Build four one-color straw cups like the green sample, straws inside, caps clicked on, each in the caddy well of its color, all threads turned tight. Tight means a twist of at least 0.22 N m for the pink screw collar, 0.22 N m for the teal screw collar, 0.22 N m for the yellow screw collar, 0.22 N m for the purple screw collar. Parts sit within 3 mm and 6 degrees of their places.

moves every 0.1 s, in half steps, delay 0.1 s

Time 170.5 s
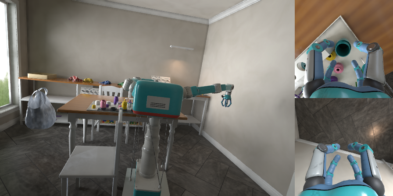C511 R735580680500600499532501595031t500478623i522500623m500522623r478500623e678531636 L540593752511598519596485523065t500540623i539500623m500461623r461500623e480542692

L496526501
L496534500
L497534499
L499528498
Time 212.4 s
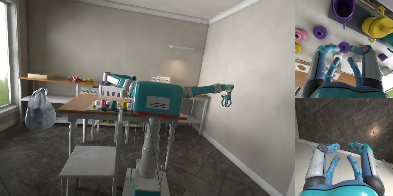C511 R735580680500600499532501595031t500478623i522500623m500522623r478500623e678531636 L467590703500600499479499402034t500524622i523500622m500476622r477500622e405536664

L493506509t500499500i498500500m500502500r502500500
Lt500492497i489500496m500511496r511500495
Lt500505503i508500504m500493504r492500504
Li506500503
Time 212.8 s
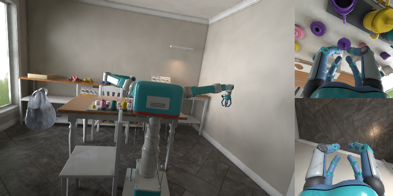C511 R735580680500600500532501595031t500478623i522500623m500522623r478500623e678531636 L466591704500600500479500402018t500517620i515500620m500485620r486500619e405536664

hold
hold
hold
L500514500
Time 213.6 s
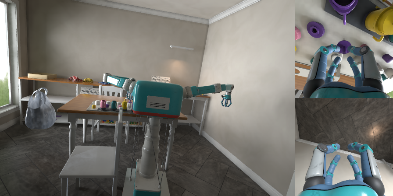C511 R735580680500600499532501595031t500478623i522500623m500522623r478500623e678531636 L466597704500600500479500402030t500522623i522500623m500478623r478500623e405539665

L500524500
L502512499
hold
L499498498
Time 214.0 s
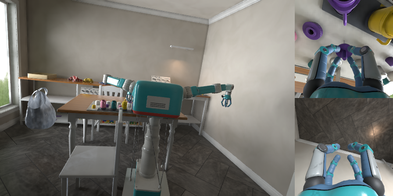C511 R735580680500600499532501595031t500478623i522500623m500522623r478500623e678531636 L466602704500600500479500402030t500522623i522500623m500478623r478500623e405542665

Lt500495500i496500500m500504500r505500500
Lm500505500
Lt500494500i495500500m500505500r506500500
Lt500494500i495500500m500505500r506500500
Lt500495500i495500500m500505500r506500500
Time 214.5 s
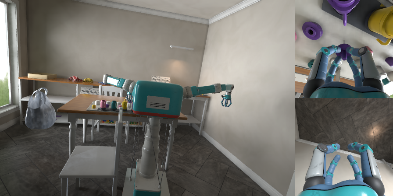C511 R735580680500600499532501595031t500478623i522500623m500522623r478500623e678531636 L466602704500600500479500402022t500517623i518500623m500482623r482500624e405542665

Lt500494500i495500500m500505500r506500500
Lt500494500i495500500m500506500r506500500
Lt500494500i495500500m500506500r506500500
Lt500500499i495500500m500501499r503500499
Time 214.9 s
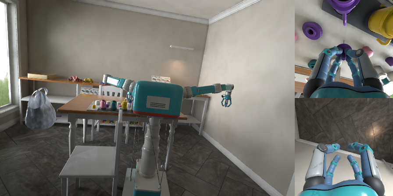C511 R735580680500600499532501595031t500478623i522500623m500522623r478500623e678531636 L466602704500600500479500402011t500511624i513500623m500487624r488500624e405542665

Lt500496498i496500498m500506497r506500497
Lt500493496i491500495m500511494r511500494
Lt500491495i490500493m500512493r512500493
Li490500494m500512494
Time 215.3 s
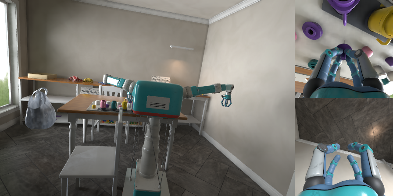C511 R735580680500600499532501595031t500478623i522500623m500522623r478500623e678531636 L466602704500600500479500402009t500510624i512500623m500488624r489500624e405542665

Lt500492496
hold
hold
L501480497
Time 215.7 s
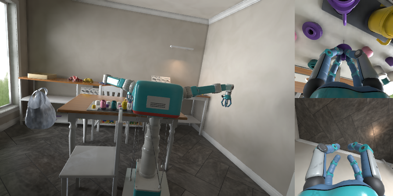C511 R735580680500600499532501595031t500478623i522500623m500522623r478500623e678531636 L466602704500600500479500402008t500509623i511500623m500488623r490500624e405542665

L501458497
L505434492
L511416483
L519408467
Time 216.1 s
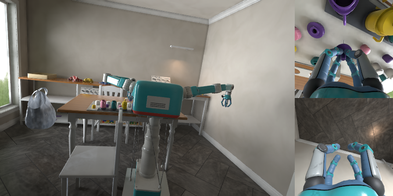C511 R735580680500600499532501595031t500478623i522500623m500522623r478500623e678531636 L466592703500600500478500402008t500509623i511500623m500488623r490500624e405536664

L532410449e508456499
L543428434500502500500e509458501
L550450425e516466509
L547470428
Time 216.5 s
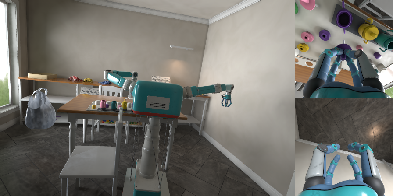C511 R735580680500600499532501595031t500478623i522500623m500522623r478500623e678531636 L474575691500600501478500403008t500509623i511500623m500488623r490500624e407527665

L539484440
L527496459
L516502475
L506502487
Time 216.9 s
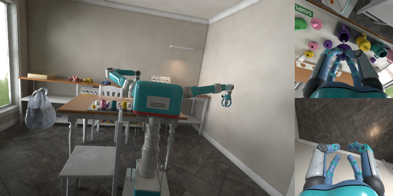C511 R735580680500600499532501595031t500478623i522500623m500522623r478500623e678531636 L481572680500600500478500403008t500509623i511500623m500488623r490500624e410525668

hold
hold
L500498500
hold
hold
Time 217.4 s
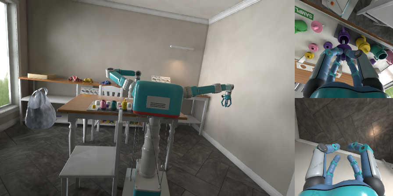C511 R735580680500600499532501595031t500478623i522500623m500522623r478500623e678531636 L482573679500600500478500403008t500509623i511500623m500488623r490500624e410525668

hold
L500512500
L498528501
L496546501
L497558499
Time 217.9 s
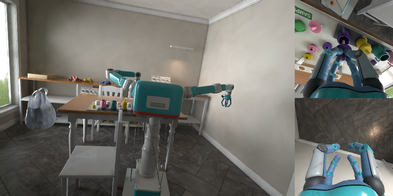C511 R735580680500600499532501595031t500478623i522500623m500522623r478500623e678531636 L482577679500600500478500403008t500509623i511500623m500488623r490500624e410527668

L499560498
L500554500e495528504
L499538498e499518503
L499524498e501512502
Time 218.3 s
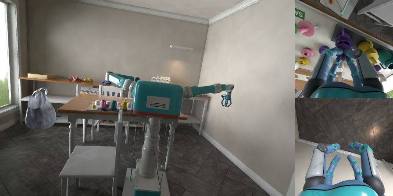C511 R735580680500600499532501595031t500478623i522500623m500522623r478500623e678531636 L481590679500600500478500403008t500509623i511500623m500488623r490500624e409534669

hold
hold
hold
L499498498
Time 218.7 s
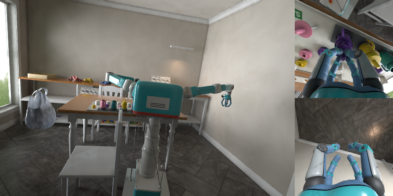C511 R735580680500600500532501595031t500478623i522500623m500522623r478500623e678532636 L481592679500600500478500403008t500509623i511500623m500488623r490500624e409536669

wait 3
L500502500
L500508500
L499512498
L499512498
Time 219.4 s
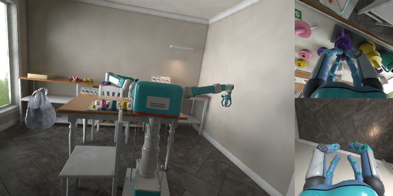C511 R735580680500600499532501595031t500478623i522500623m500522623r478500623e678532636 L481594679500600500478500403008t500509623i511500623m500488623r490500624e409537670

L499508498
hold
hold
Lt500494497i493500497m500509496r508500496
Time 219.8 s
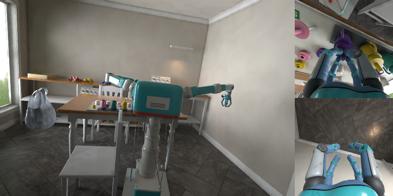C511 R735580680500600499532501595031t500478623i522500623m500522623r478500623e678532636 L481596679500600500478500403009t500510624i512500623m500487624r489500624e409538670

Lt500498499i498500499m500503499r503500499
Lt500501500i501500500m500499500r499500500
Lt500502500i502500500m500498500r498500500
Lt500503500i503500500m500497500r497500500
Lt500504500i504500500m500496500r496500500
Lt500511500i510500500m500490500r489500500
Li508500500m500493499r491500499
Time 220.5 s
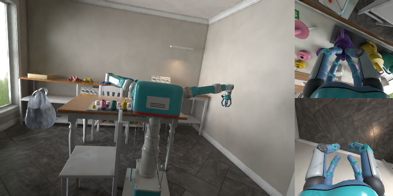C511 R735580680500600499532501595031t500478623i522500623m500522623r478500623e678532636 L481596679500600500478500403016t500514624i515500623m500484624r486500624e409538670

hold
Lm500498500
hold
hold
L500482500
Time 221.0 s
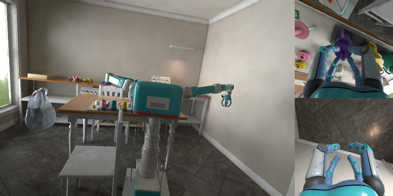C511 R735580680500600499532501595031t500478623i522500623m500522623r478500623e678532636 L481596679500600500478500403031t500522624i522500623m500478623r478500623e409538670

L504466500
L520450501500498500500
L540444504500494500500
L568460508500490500500
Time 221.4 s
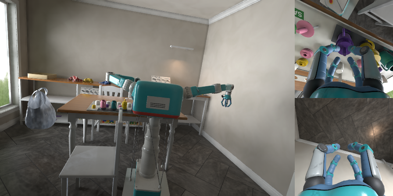C511 R735580680500600500532501595031t500478623i522500623m500522623r478500623e678532636 L484588679500600500479500402032t500522624i522500623m500477623r478500623e413533673

L592480511500486500500
L599494513500486500500e596496564
L592500511499486498500e590496549
L572514508501488497500
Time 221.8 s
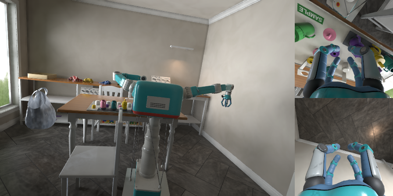C511 R735580680500600499532501595031t500478623i522500623m500522623r478500623e678532636 L501584682499600500487500401032t500522624i522500623m500477623r478500623e429532683

L550526506502492499500
L527528502
L511522500
hold
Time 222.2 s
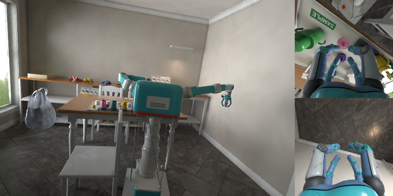C511 R735580680500600499532501595031t500478623i522500623m500522623r478500623e678531636 L513589683500600500494500400032t500522624i523500623m500477623r478500623e440535689

L499500498
hold
hold
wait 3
L498512501
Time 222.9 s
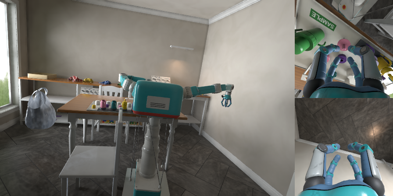C511 R735580680500600499532501595031t500478623i522500623m500522623r478500623e678531636 L513591683500600500494500400032t500522624i523500623m500477623r478500623e441536689

L497528503
L496536501
L498536501
L499530498
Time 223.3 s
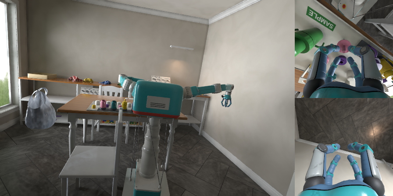C511 R735580680500600499532501595031t500478623i522500623m500522623r478500623e678531636 L513596684500600500494500400032t500522624i523500623m500477623r478500623e440539689

L499524498
hold
L499502498
hold
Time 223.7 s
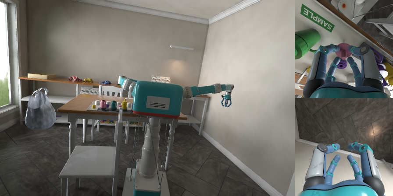C511 R735580680500600499532501595031t500478623i522500623m500522623r478500623e678531636 L512602684500600500494500400032t500522624i523500623m500477623r478500623e440543690

Lt500494499i495500500m500506499r504500500
hold
Lt500494500i495500500m500505500r504500500
Lt500495500i495500500m500504500r504500500
Lt500496500i495500500m500504500r504500500
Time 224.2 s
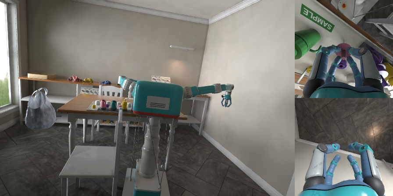C511 R735580680500600499532501595031t500478623i522500623m500522623r478500623e678531636 L512602684500600500494500400020t500516623i518500623m500482623r481500623e440543690

Lt500495500i495500500m500505500r504500500
Lt500495500i495500500m500505500r505500500
Lt500495500i495500500m500505500r505500500
Li494500500m500505500r505500500
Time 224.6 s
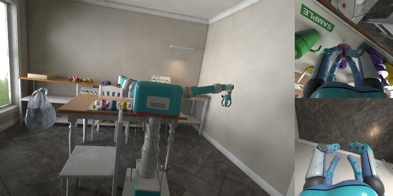C511 R735580680500600499532501595031t500478623i522500623m500522623r478500623e678531636 L512602684500600500494500400012t500512623i514500623m500486623r485500623e440543690

Lt500501500i499500500m500500499r505500500
Li500500499m500500499r505500500
Lt500495498i493500497m500507497r504500498
Lt500491496i487500494m500512495r509500495
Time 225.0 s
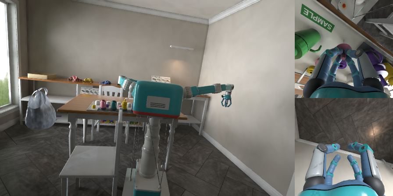C511 R735580680500600499532501595031t500478623i522500623m500522623r478500623e678531636 L512602684500600500494500400012t500512624i513500624m500486624r489500624e440543690

Lt500493497i489500495m500510496r506500495
Lr507500496
hold
hold
L502478499
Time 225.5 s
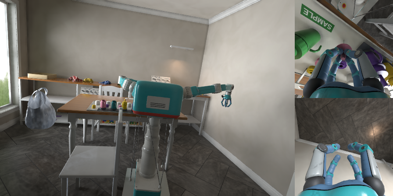C511 R735580680500600499532501595031t500478623i522500623m500522623r478500623e678531636 L512602684500600500494500400008t500510623i511500624m500488624r489500623e440543690

L502454499
L499426498500498500500
L497404497
L486390497e485432484
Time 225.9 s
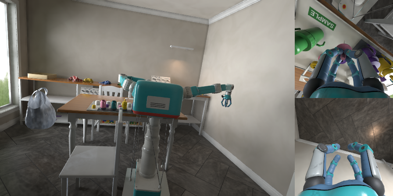C511 R735580680500600499532501595031t500478623i522500623m500522623r478500623e678531636 L512587684500600500495500400008t500510623i511500624m500488624r489500623e440534689

L471388496500498500500
L440404494500496500500
L413428491498492501500t500494497m499510495r506500497
L392458488500492500500t500493496i489500494m499511494r507500496
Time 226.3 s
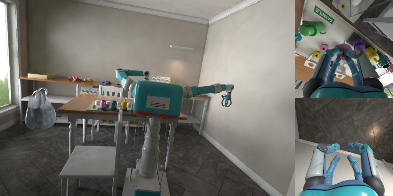C511 R735580680500600499532501595031t500478623i522500623m500522623r478500623e678531636 L503568683500600500497500400008t500510623i511500624m500488624r489500623e433524684

L383482487500490500500i488500494m499512494r508500496
L381494486498490501500m499512494e396502405
L381498486499490503500m499512494e405500393
L381500486501490502500m499512494e417500382
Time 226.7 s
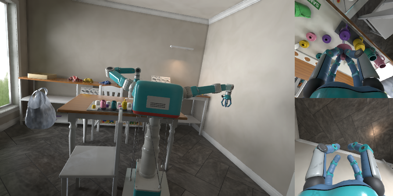C511 R735580680500600499532501595031t500478623i522500623m500522623r478500623e678531636 L477565681501600500504500400008t500510623i511500624m500488623r489500623e410523666

L380500484501490502500m499512494e431496372
L381500480500490500500m499512494
L382498477500490500500m498512494
L382498477501490502500m498512494
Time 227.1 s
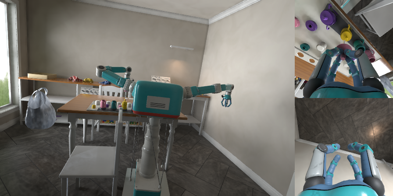C511 R735580680500600499532501595031t500478623i522500623m500522623r478500623e678531636 L451565677501600500512500401008t500510623i511500624m500488623r489500623e394522638

L381498476501490502500m498512494
L382500473499490503500m498513494
L384500472499490503500m498513494
L384502472500492500500m498513494e518486420
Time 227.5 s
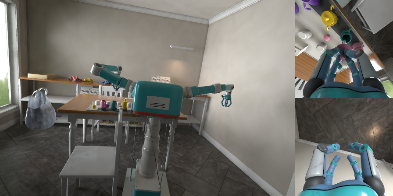C511 R735580680500600499532501595031t500478623i522500623m500522623r478500623e678531636 L425566672500600500520500402008t500510623i511500624m500488624r489500623e393517609

L388506473500492500500m498513493
L404514475501492502500m498513493r507499497
L424522480501494502500t499492496i488499493m498513492r508499496
L453524488m498513492r508499496
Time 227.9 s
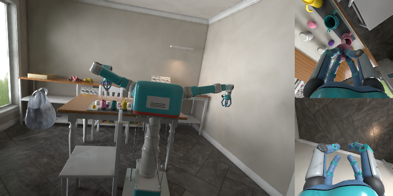C511 R735580680500600500532501595031t500478623i522500623m500522623r478500623e678531636 L402568667500600500526500403008t500510623i511500624m500488624r489500623e396514595

L478524493m498513493
L493514498m498513493
Li488499494m498513493
L502498499500498500500t499492496m498513493
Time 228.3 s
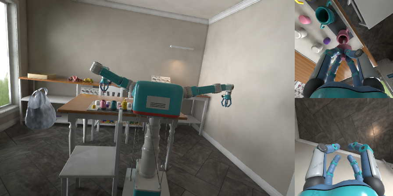C511 R735580680500600499532501595031t500478623i522500623m500522623r478500623e678531636 L397573666500600500526500403008t500510623i511500623m500488623r489500623e397514593

Lt499492496m498513493
Lt499492496m498513493
Lt499492496m498513493
Lt499492496i488499494m498513493
Lt499494497i491499496m498510495r506500497
Lt499494497i491499496m498510495
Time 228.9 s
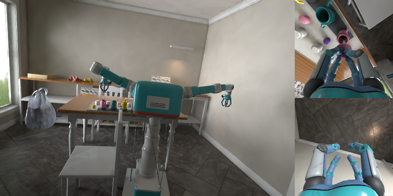C511 R735580680500600500532501595031t500478623i522500623m500522623r478500623e678531636 L397573666500600500527500404008t500510623i511500624m500488623r489500623e397514593

Lt499494497i491499496m498510495
L500500500t499494497m498510495
L501512502t499494497m498510495
L499526503t499494497m498510495
